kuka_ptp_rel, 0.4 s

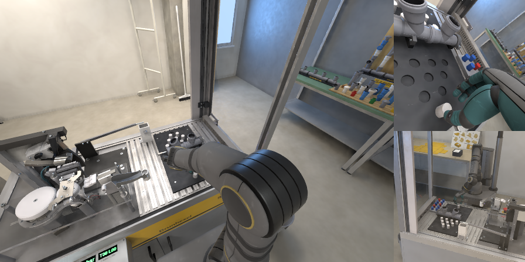R joints -28 -3 -20 136 -53 45 106, 395 -48 47, 1 1 -100, 50 -87 0, 26, tips 13 20 104, 18 58 106, 3 59 105. Torso joints 496. Base. Camera 16 122 619, 69 -33 -65, -43 -90 0

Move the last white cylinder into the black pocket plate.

PTP_REL {A1 0.03, A2 0.72, A3 0.11, A4 0.57, A5 -0.72, A6 -0.84, A7 1.33}
GRIP(25.8)
